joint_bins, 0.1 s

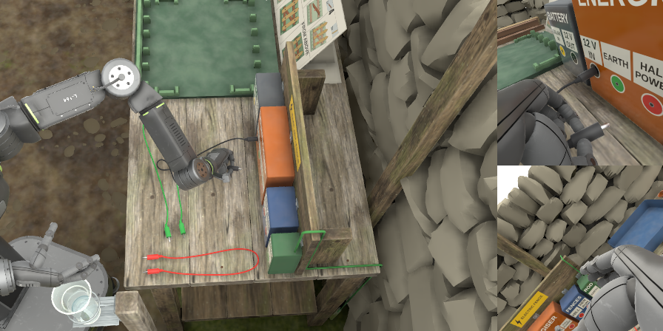R joints 98 43 -61 141 54 -69 162, 400 22 452, 21 97 -14, 94 -23 -23, 81, tips 13 -10 103, 18 89 104, 3 90 105, -11 90 102, -24 88 86. L joints 98 56 -128 91 -133 79 -19, 557 472 58, 44 16 -88, 22 -97 -7, 2, tips 15 -28 90, 15 -48 92, 5 -37 54, -8 -34 49, -18 -33 44. Torso joints 687. Base. Camera 772 -194 1436, -11 45 -89, 94 35 6

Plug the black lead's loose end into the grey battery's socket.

128 128 128 128 128 128 128 255 128 128 128 128 128 128 128 128 128 128 128 128 128 128 128 129 135 127 122 127 126 121 0 128 126 126 128 130 126 128 127 127 128 128 128 128 127 128 128 128 128 128
